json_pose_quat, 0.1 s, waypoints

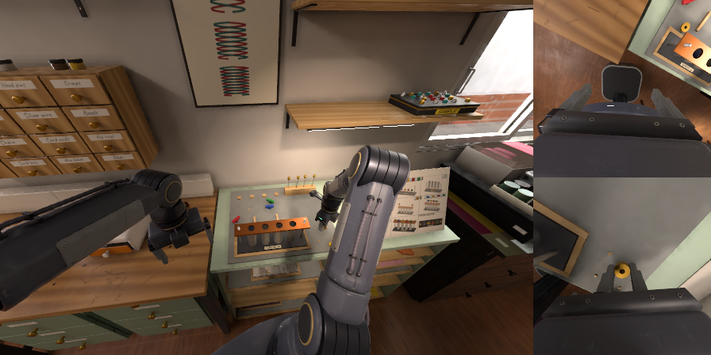R 359 -509 43, 0 0 -100, 29 -96 0, 27. L 377 20 275, 0 0 -100, 0 -100 0, 110. Base. Camera 48 -43 738, 68 -37 -63, -48 -88 0
{"right": {"position": [0.359, -0.509, 0.043], "rotation": [0.001, 0.990, 0.144, 0.001], "gripper": 0.027}, "left": {"position": [0.377, 0.020, 0.275], "rotation": [0.001, -1.000, 0.000, 0.001], "gripper": 0.110}, "base": [0.000, 0.000, 0.000]}

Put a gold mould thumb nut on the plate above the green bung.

{"right": {"position": [0.359, -0.508, 0.086], "rotation": [0.000, 0.953, 0.303, 0.001], "gripper": 0.021}, "left": {"position": [0.377, 0.021, 0.276], "rotation": [0.000, -1.000, 0.000, 0.000]}}
